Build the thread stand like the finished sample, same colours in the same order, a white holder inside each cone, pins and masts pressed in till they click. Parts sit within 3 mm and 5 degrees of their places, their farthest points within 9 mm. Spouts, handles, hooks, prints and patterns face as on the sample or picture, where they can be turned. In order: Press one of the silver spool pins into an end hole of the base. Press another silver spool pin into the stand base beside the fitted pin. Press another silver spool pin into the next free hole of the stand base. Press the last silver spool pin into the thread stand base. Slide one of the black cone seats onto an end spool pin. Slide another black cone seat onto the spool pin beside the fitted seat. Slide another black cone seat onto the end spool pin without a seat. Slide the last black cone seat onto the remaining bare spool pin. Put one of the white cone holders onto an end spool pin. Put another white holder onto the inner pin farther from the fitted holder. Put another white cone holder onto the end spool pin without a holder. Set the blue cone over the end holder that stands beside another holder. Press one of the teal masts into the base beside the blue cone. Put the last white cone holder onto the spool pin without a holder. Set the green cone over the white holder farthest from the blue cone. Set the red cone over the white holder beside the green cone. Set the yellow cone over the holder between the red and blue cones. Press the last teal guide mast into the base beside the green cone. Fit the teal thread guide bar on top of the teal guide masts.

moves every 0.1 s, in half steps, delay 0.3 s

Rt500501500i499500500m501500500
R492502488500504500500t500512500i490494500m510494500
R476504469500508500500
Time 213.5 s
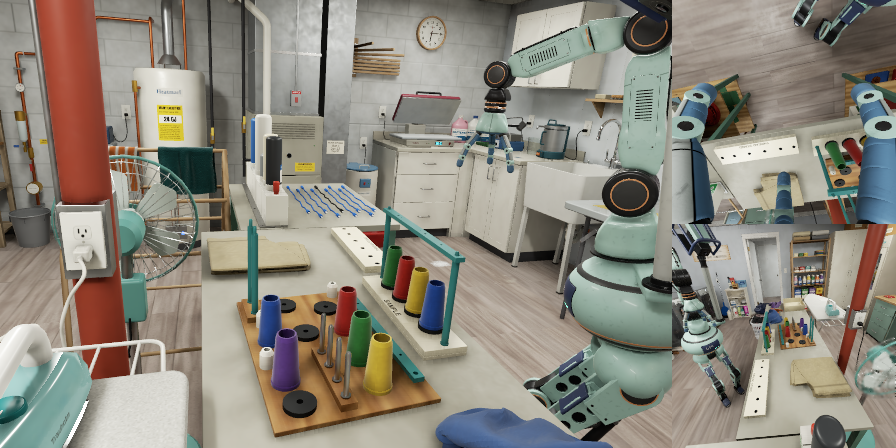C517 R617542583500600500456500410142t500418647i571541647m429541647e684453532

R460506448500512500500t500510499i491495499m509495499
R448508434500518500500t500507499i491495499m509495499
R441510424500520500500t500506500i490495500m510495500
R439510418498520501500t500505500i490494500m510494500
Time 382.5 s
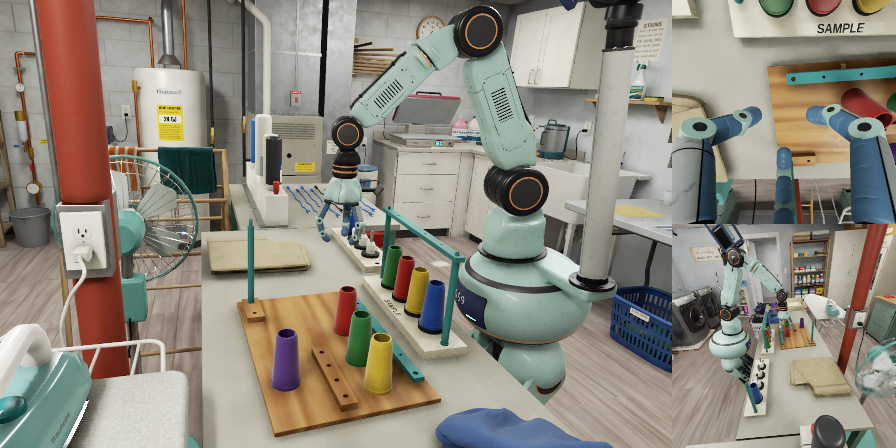C517 R509581503500600501475501403054t500465646i531517646m470518646e575462512

R509500394
R512502395
R515504397
R519506396
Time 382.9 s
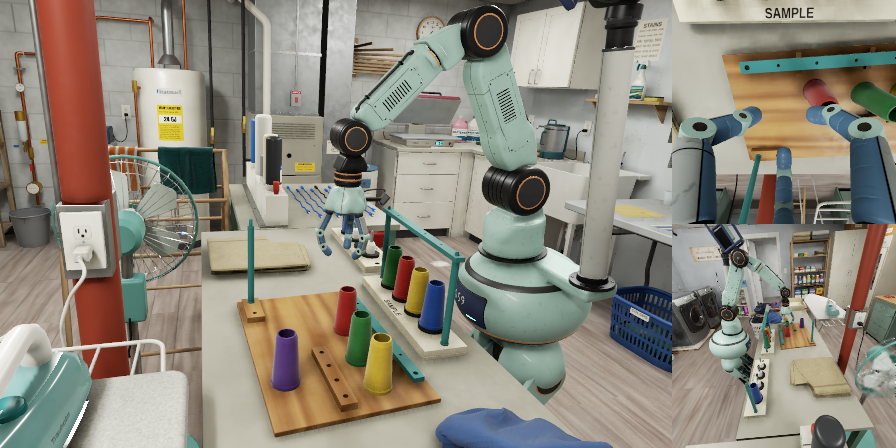C517 R511581479500600500475500403054t500465646i531517646m470518646e574463505

R521510395500498500500
R521514401
R521518415
R518522431
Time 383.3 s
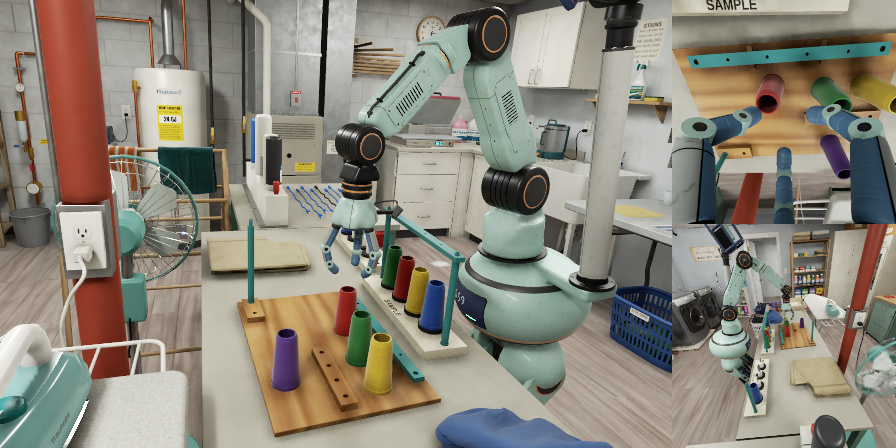C517 R516583456500600501475501403054t500465646i531517646m470518646e573466496

R511530462
R506534484
R502522495
hold
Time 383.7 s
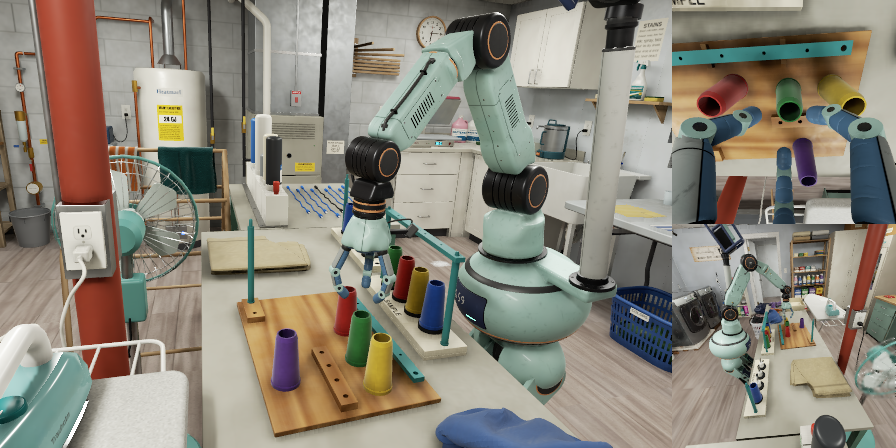C517 R519588444500600501475501403054t500465646i531517646m470518646e570470488

hold
hold
R498526501
R498552501t500504500i496498500m504498500
R498556501
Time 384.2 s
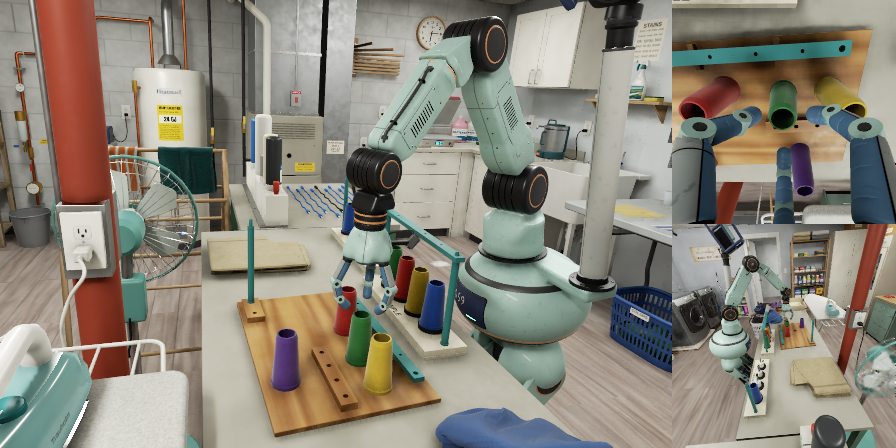C517 R519591443500600500475500403054t500465646i531517646m470518646e569471487

R498544501t500504500m504498500
R501526502t500504500i496498500m504498500
Rt500504500m504498500
Rt500504500i497498500m504498500
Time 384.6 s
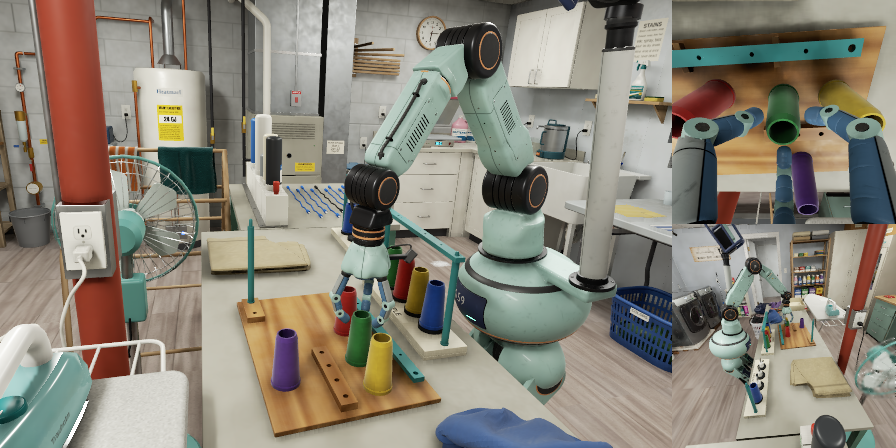C517 R519601443500600501475501403047t500469646i528516646m473516646e564476483

Rt500504500i497498500m504497500
Rt500499500i497498500m499500500
Rt500501500i499500500m501499500
R500496500t500505498i495498498m506496497
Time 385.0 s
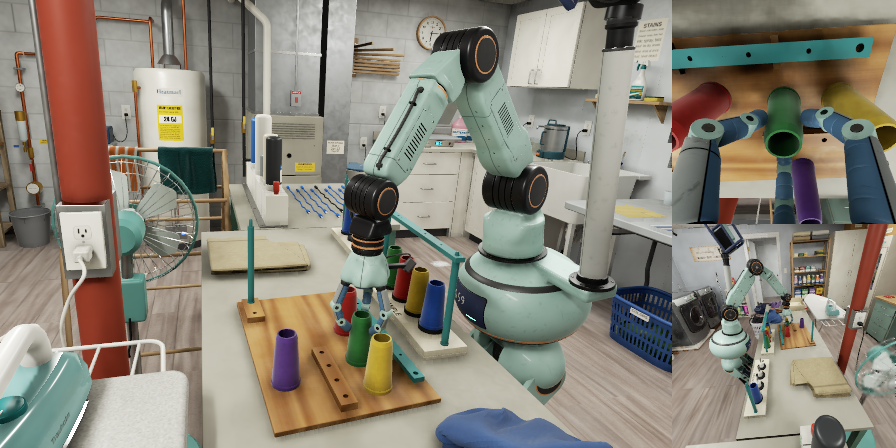C517 R519603443500600500475500403038t500473646i524514646m477514647e564476483

R498474501t500509497i491495496m511493495
R499448503m510494496
R497422512t500507498
R494406525t500508497i490495496m510494496
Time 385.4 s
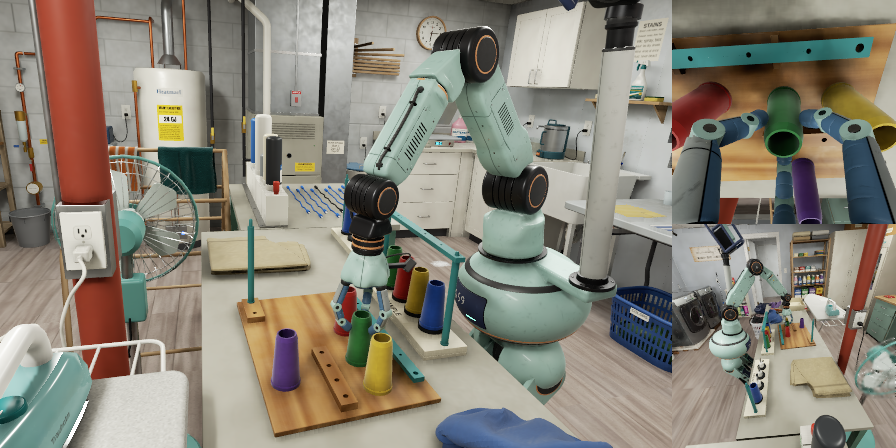C517 R519602443500600500475501403037t500474646i523513646m477514646e565475484

R490406545t500509497i488494496m511493496
R486416564t500510497i487493495m513492495
R485430580
R486444591
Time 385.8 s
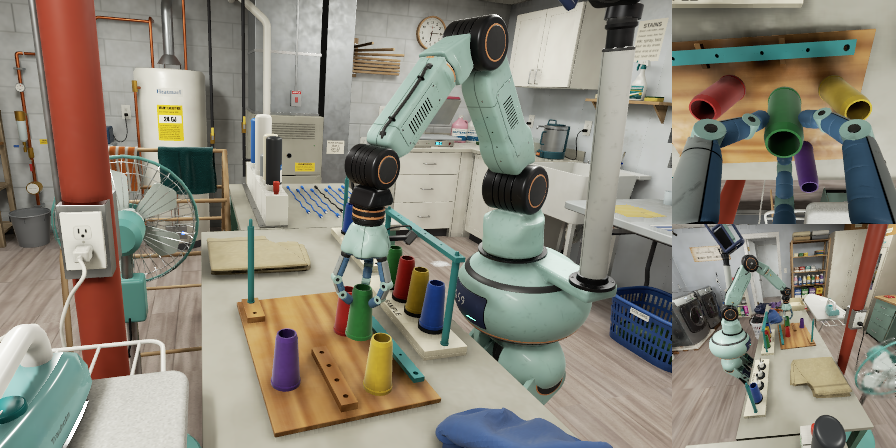C517 R518584447500600500475500403036t500474646i523513646m478514646e573467493

R487460597t500510496
R487470604
R491478606
R494484607
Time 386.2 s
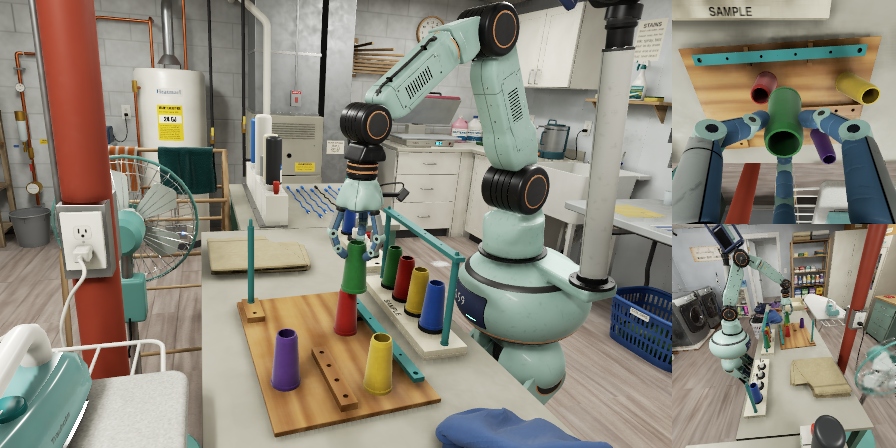C517 R514568468500600500475500403035t500475646i522512646m478514646e580461504

R499490609
R503496609
R506500610
R508500609
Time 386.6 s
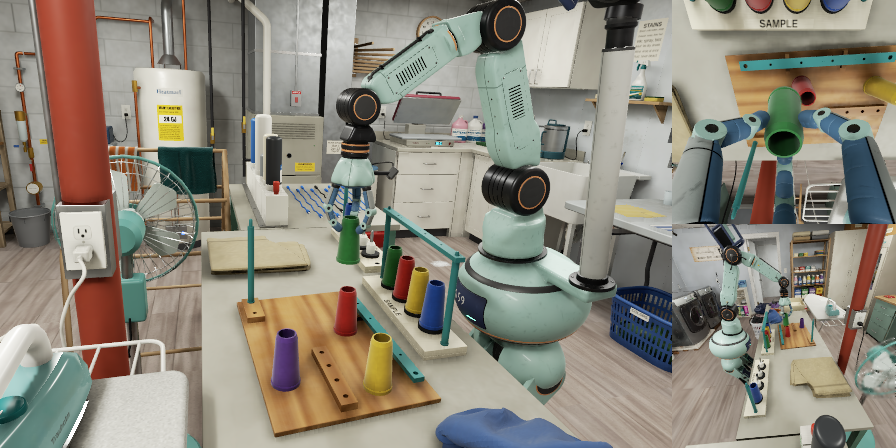C517 R512565489500600500475500403035t500475646i522512646m478514646e586458511

R512502609500500500500
R516502608
R521502605
R524502606
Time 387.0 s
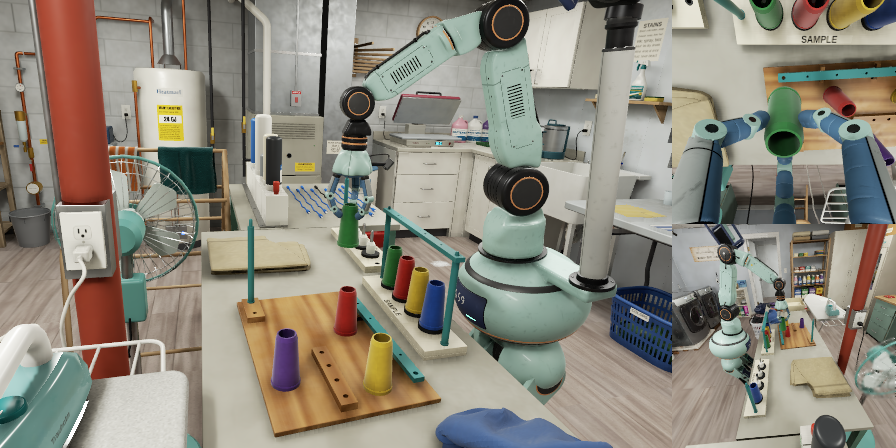C517 R514564514500600499476499403035t500475646i522512646m478514646e589456515

R528504606
R532506604
R535506605
R538508602
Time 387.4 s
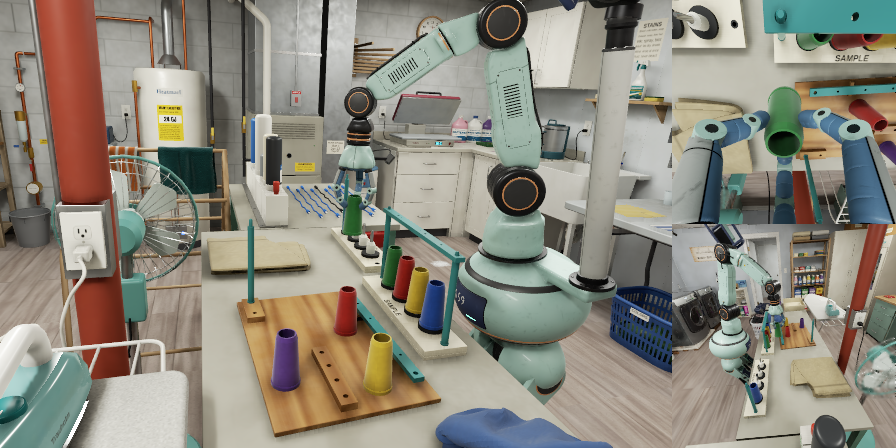C517 R518565538500600499476499403035t500475646i522512646m478514646e590456518

R542510602
R542514597
R540520589
R536524576
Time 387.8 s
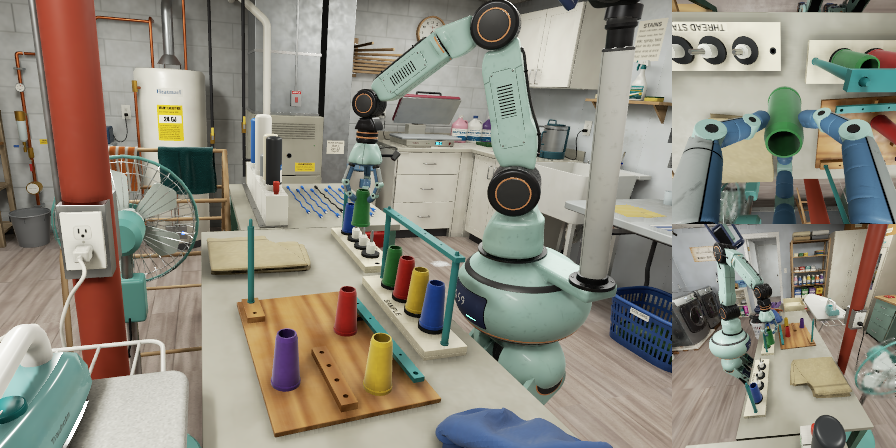C517 R526566561500600499476499403035t500475646i522512646m478514646e589457523

R525530548
R514532524
R504520509
hold
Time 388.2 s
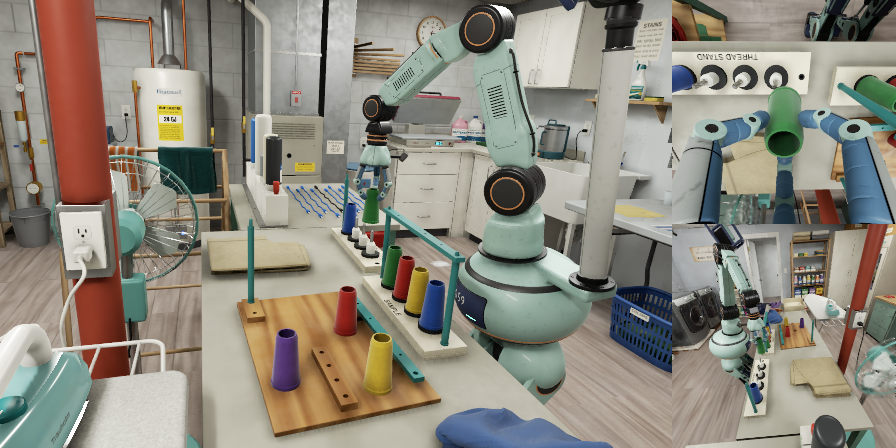C517 R535570579500600499475499403035t500475646i522512646m478514646e586458529

R500500500
hold
R500502500
R500508500
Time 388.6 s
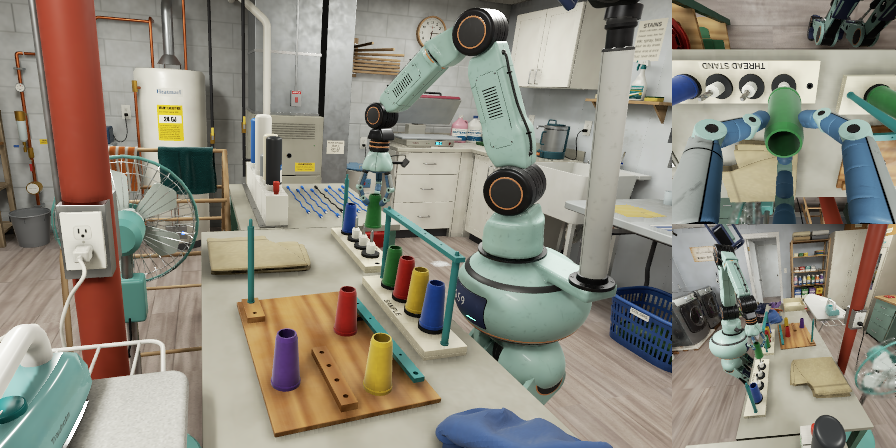C517 R536574581500600500476500403035t500475646i522512646m478514646e584459531

R501518502
R501538502
R500556500
R500564500i487494495m512491495
R500566500
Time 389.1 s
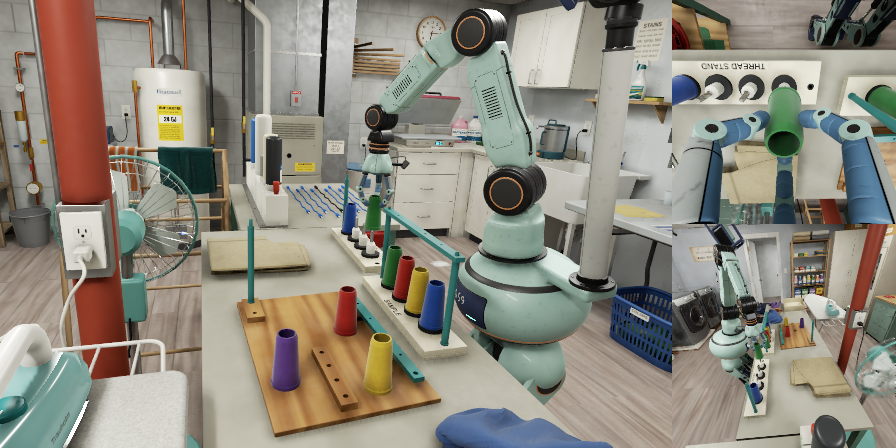C517 R536577581500600500476500403035t500475646i522512646m478514646e582460533

R500558500
R500546500t500507497i490495496m509494496
R500522500500504500500t500503499i497498499m503498499
R500506500500506500500t500499500i501500500m499501500
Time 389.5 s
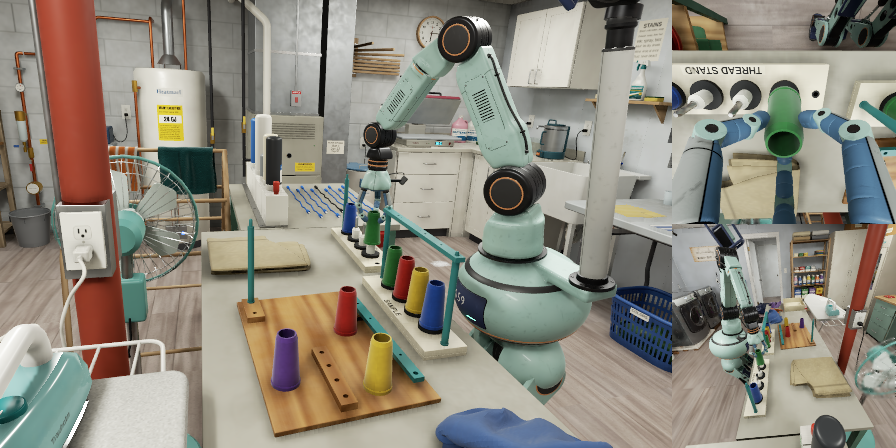C517 R536593581500600500476500403035t500475646i522513646m478513646e575464539

R500500500t500497500i503502500m498502500
Rt500497500m498501500
hold
hold
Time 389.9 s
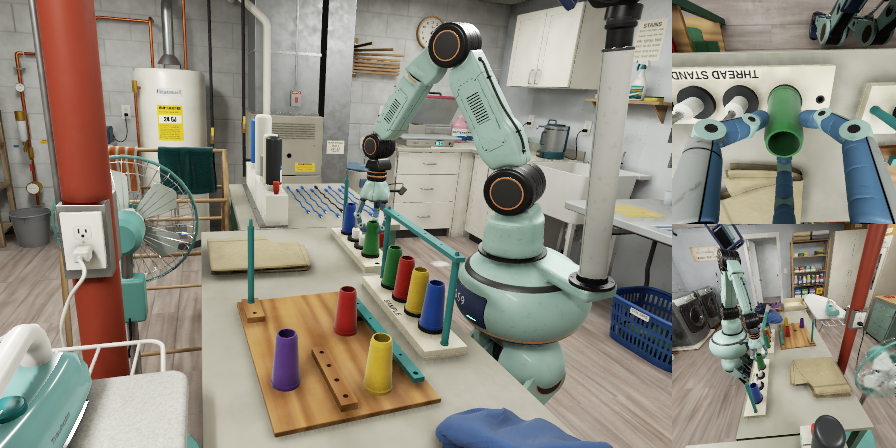C517 R536596581500600500473500404038t500473646i523513646m476514647e573466540

R499476498t500496500i504502500m496502500
R497452493t500494500i505503500m495502500
R487438477
R475436461
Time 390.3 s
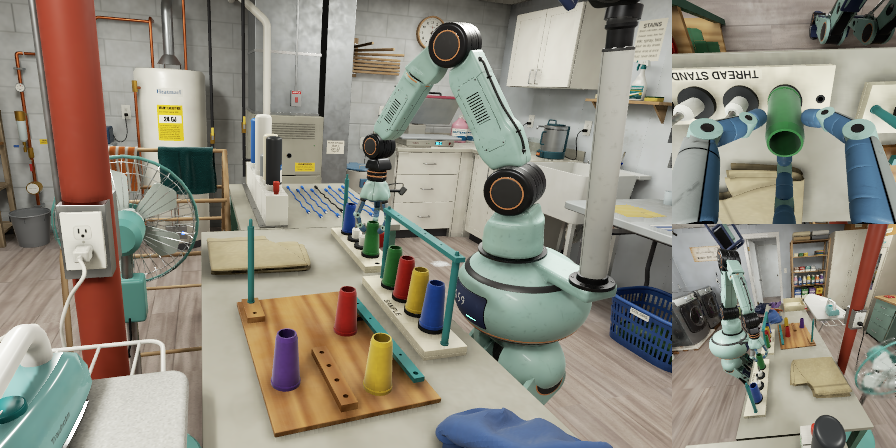C517 R536594581500600500473500404044t500470646i526515646m474515647e574465539

R463444440m499501500
R457456423
R455466415
R455476411500498500500
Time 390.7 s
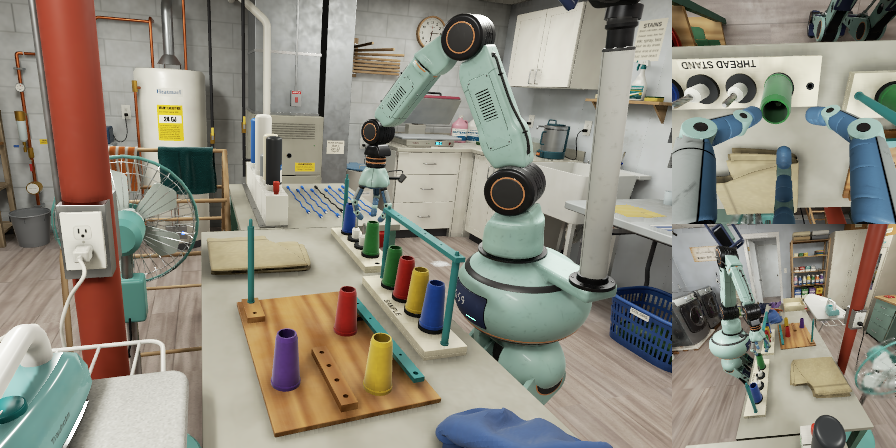C517 R532582575500600500473500404053t500465646i530517646m470517647e581460530

R455482406
R459488404
R465492404
R470496399
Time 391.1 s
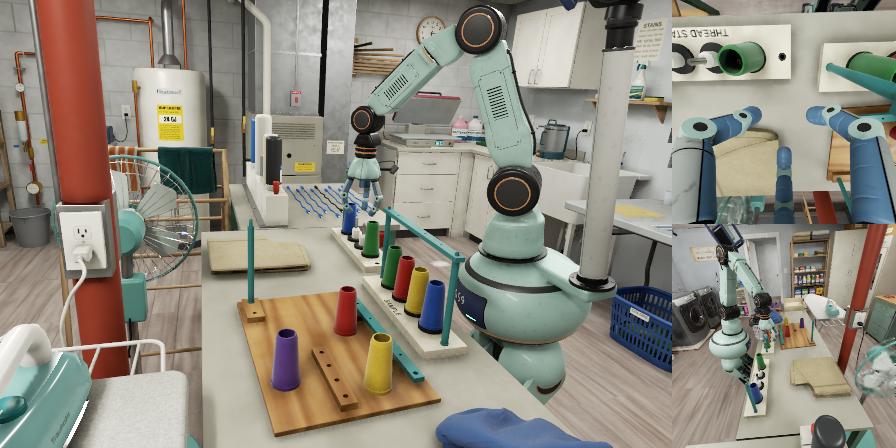C517 R522575555500600501474501404054t500465646i530517646m470518647e583458523

R472498400
R476500398
R480502397498498501500
R485504394
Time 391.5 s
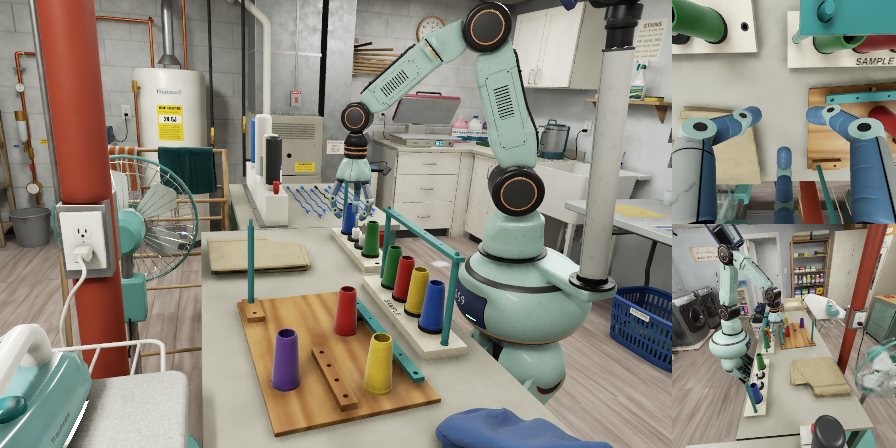C517 R514573531500600501474501403054t500465646i530518646m470518647e583458518

R488506397
R493508397
R497510397
R501516395
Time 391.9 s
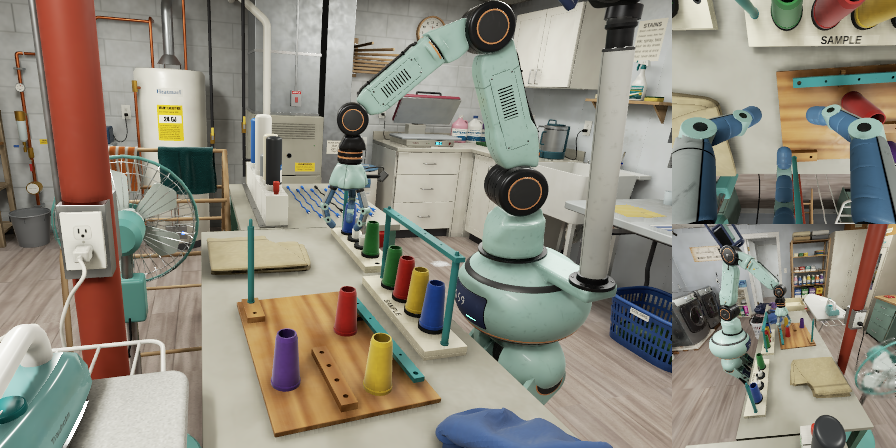C517 R511574507500600501475501403054t500465646i530518646m470518647e581459513

R505524398
R507532404498498501500
R508540419
R507548441
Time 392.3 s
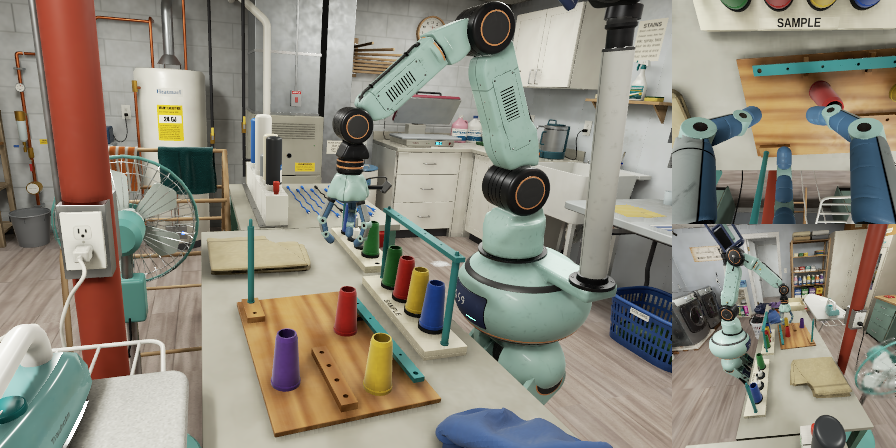C517 R511577484500600501475501403054t500465646i530518646m470518647e577462506

R504550467
R501544488
R501526497
hold
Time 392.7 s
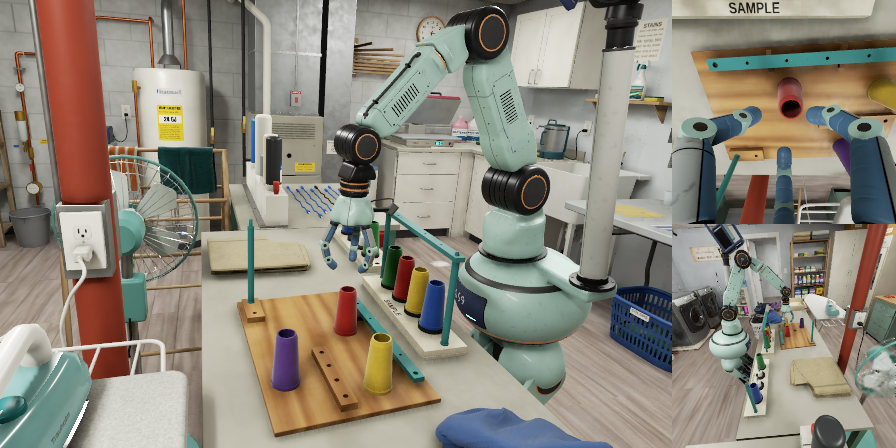C517 R513586471500600501475501403054t500465646i530518646m470518647e571466499

R501500502
hold
hold
hold
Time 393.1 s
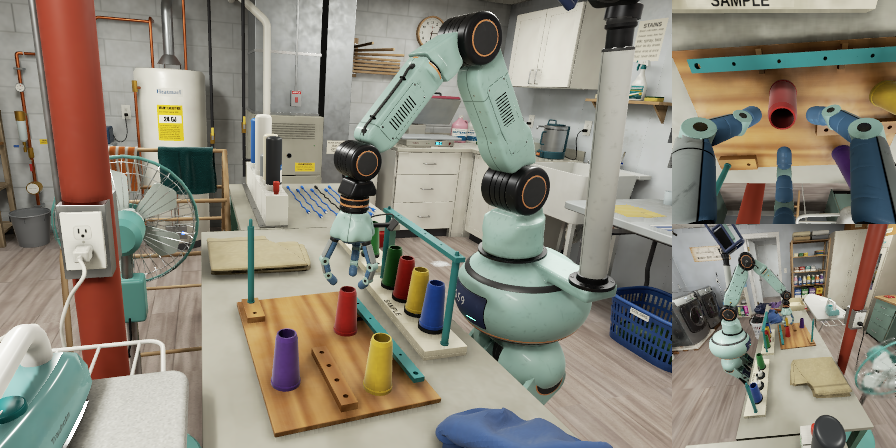C517 R513591470500600500475500403054t500465646i530518646m470518647e569467499

R498526501
R498552501t500505500i497498500m504497500
R497556499
R498546501t500505500i497498500m504497500
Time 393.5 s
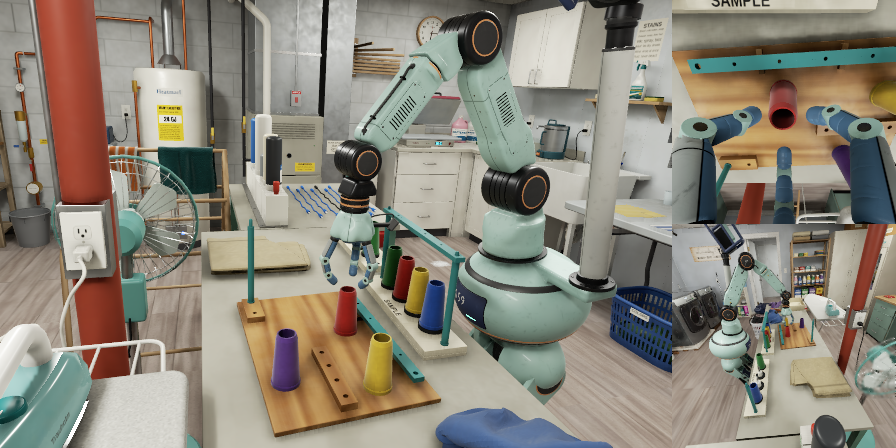C517 R513593471500600500475500403054t500465646i530518646m470518647e568468498

R501526502t500504500i497498500m505497500
Rt500504500i497498500m505498500
R500500500t500504500i497498500m505498500
Rt500505500i497498501m501500500
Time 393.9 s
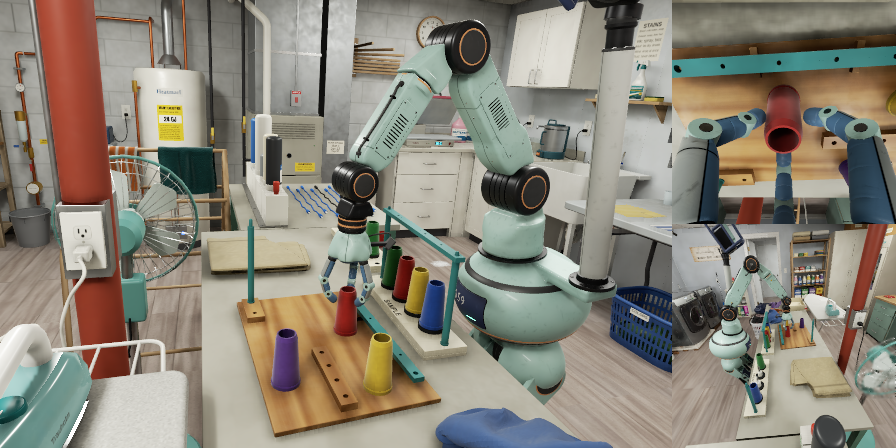C517 R513603471500600500475500403043t500471646i527515646m475514647e563472495

Rt500499500i500500501
Rt500504498i495498498m506495497
R500498500t500507497i491495496m511492495
R501478502t500508497i491495496
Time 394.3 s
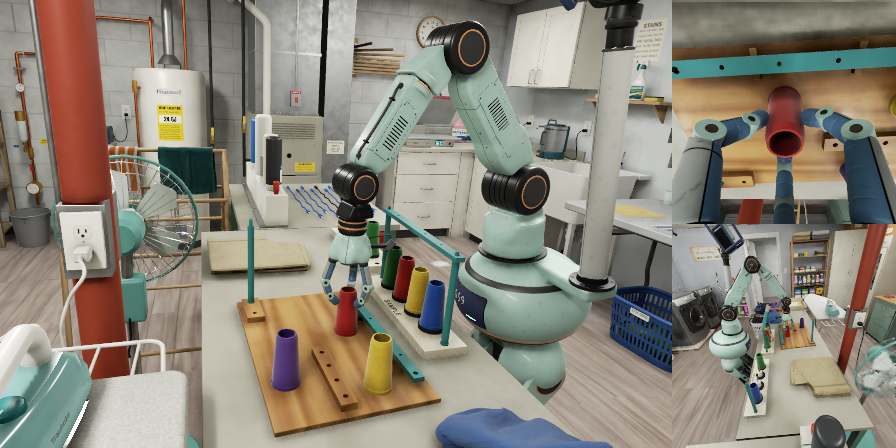C517 R513603471500600500475500403039t500474647i525514647m477514647e563472495

R503454510m510494496
R505440533
R509438556i491495497m511494496
R511442574t500509497i490494496m512494495
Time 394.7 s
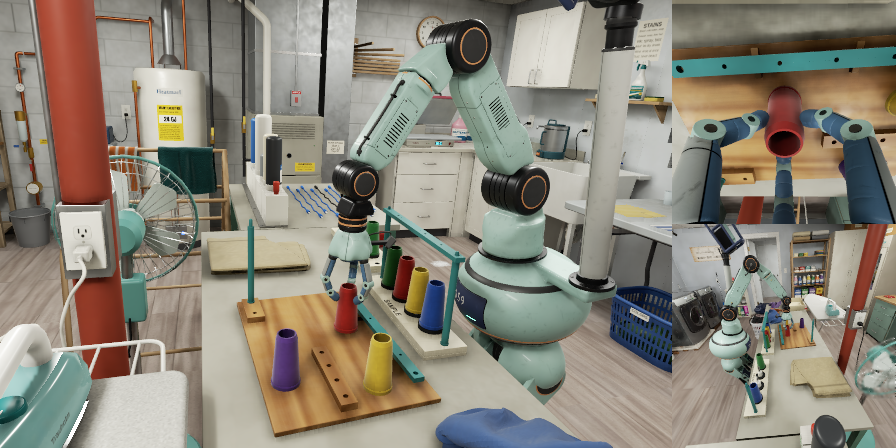C517 R513598472500600500475500403036t500474646i524514646m478513646e566470497

R514450589t500510496i488493495m513493494
R514458593t500511496m514492494
R515462597
R515468597
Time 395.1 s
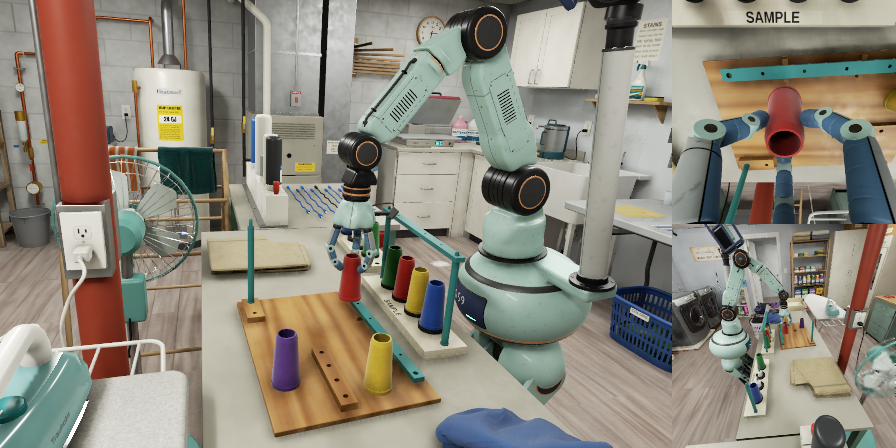C517 R515585487499600500475500403036t500474646i524513646m479513646e576462507

R514470600
R514472600
R515474601
R515478601
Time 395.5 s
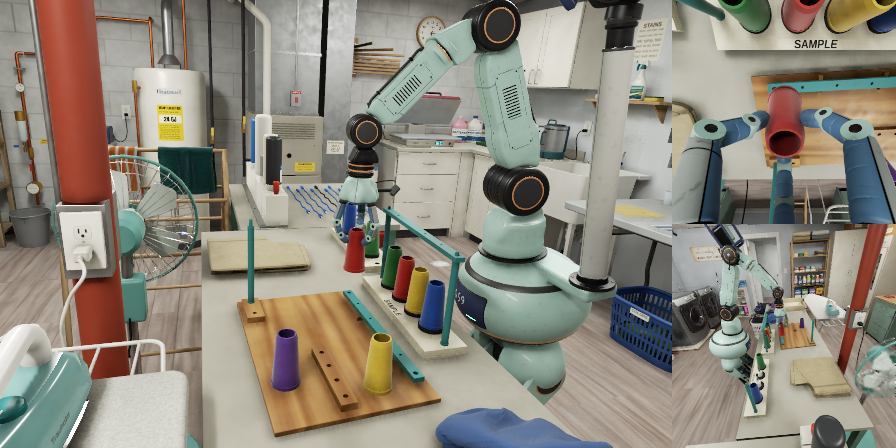C517 R518577509499600499475499403036t500474646i524513646m479513646e585458514

R515478601
R514478604
R514478604
R513480602
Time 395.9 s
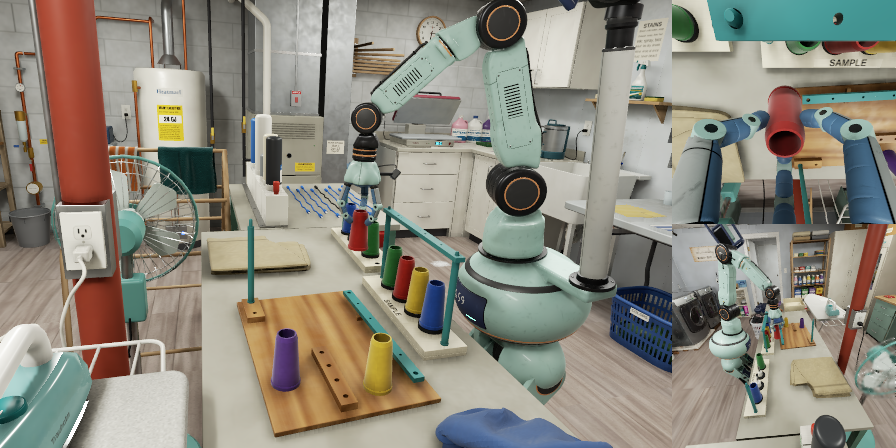C517 R522571534499600500475499403036t500474646i524513646m479513646e590456517

R513482602502500499500
R514484604i487493494
R514484604
R513488607502500499500
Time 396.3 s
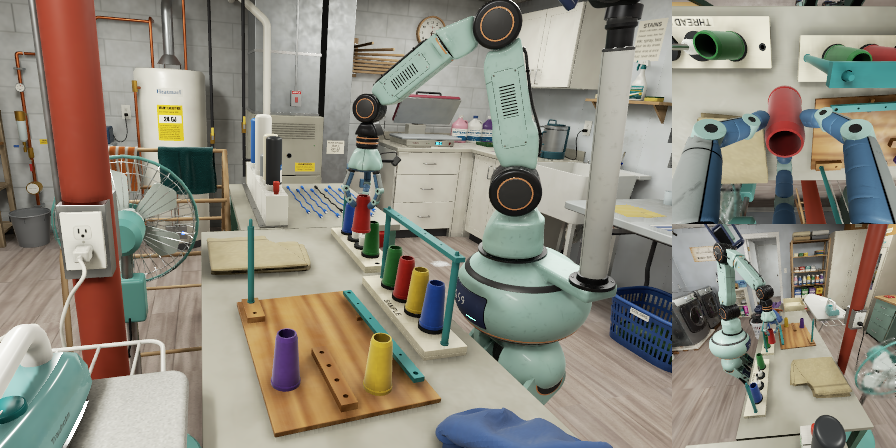C517 R524567555499600499475499403036t500474646i524513646m479513646e589456521

R515492606
R513498607
R513506602
R511520588
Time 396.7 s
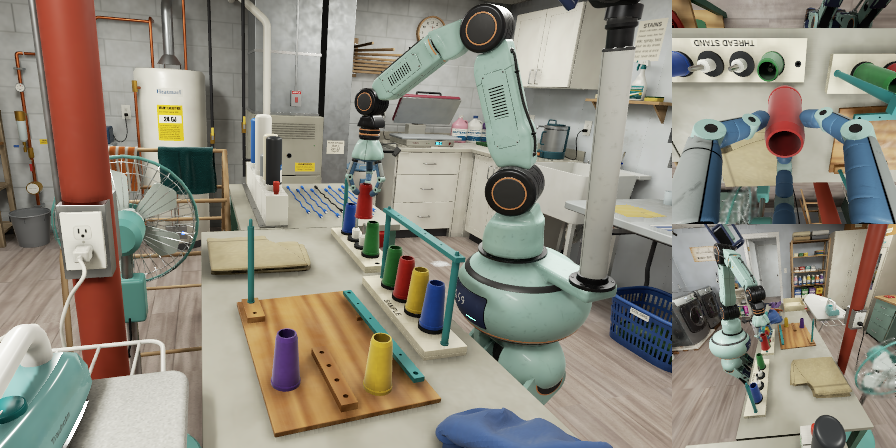C517 R528564577500600499476499403035t500474646i524513646m479513646e585458528

R510532566
R505538538
R501538517
R501524506
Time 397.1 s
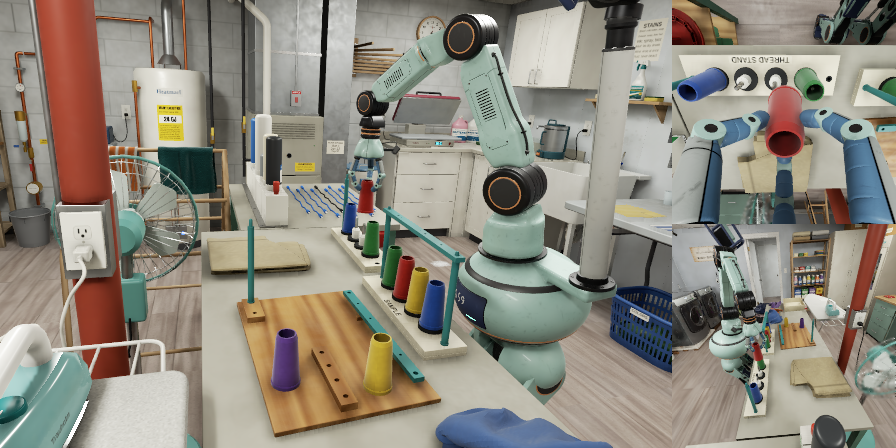C517 R530569598500600500475500403035t500474646i524513646m479513646e579462539

R500508500
Rm513493495
hold
R500502500
